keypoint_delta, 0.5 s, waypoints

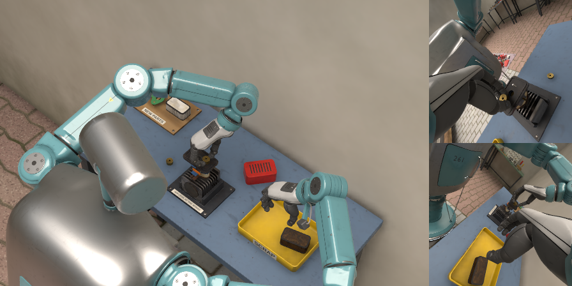R 177 1498 976, 0 100 0, -75 -1 66, 53, tips 15 13 125, 21 81 125, 4 80 126. L -9 1513 1163, 0 100 0, 89 0 46, 14, tips 15 -30 124, 21 -58 125, 4 -59 126. Base. Camera 1680, 1 78 63, 100 -1 0

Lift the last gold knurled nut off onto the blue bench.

R500499500503501496496501502t500500500i500500500m500500500 L500499496468501506531501497t503478493i499513495m500509496 B500500500
